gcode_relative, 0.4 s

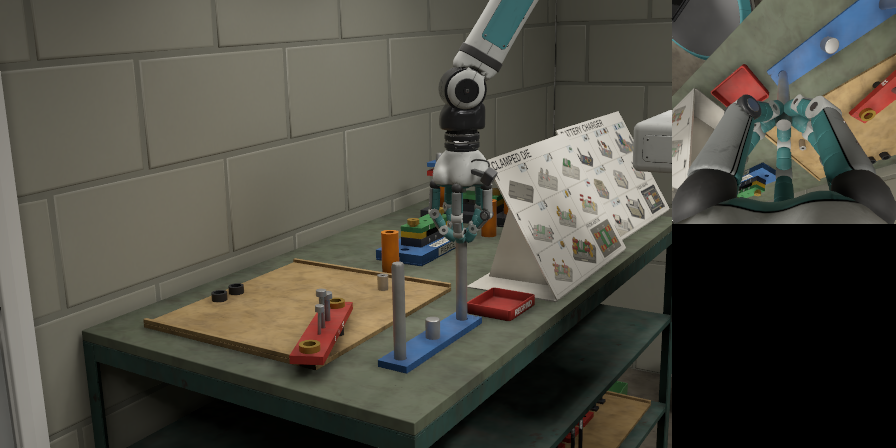R 429 300 170, 1 0 -100, 100 0 1, 14, tips 0 -13 146, 13 -4 146, 9 12 146, -10 13 146, -14 -5 146. Base. Camera -250 1588 544, 58 -78 -23, -81 -59 -4

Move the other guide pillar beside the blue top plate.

G91 G1 X-0.7 Y-0.1 Z-5.5 A0.0 B0.0 C0.0 S0.4
